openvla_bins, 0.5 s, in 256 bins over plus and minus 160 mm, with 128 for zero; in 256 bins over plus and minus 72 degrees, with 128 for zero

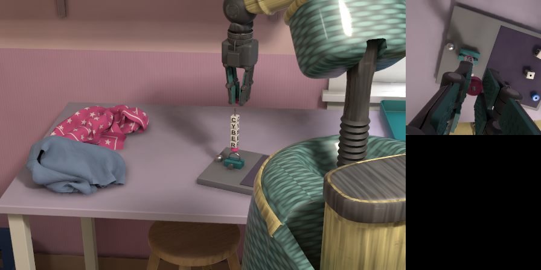R 94 -102 1736, 1 90 43, 92 16 -37, 15. Camera 870, -1 -90 -43

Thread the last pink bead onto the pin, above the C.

125 127 130 128 128 128 24
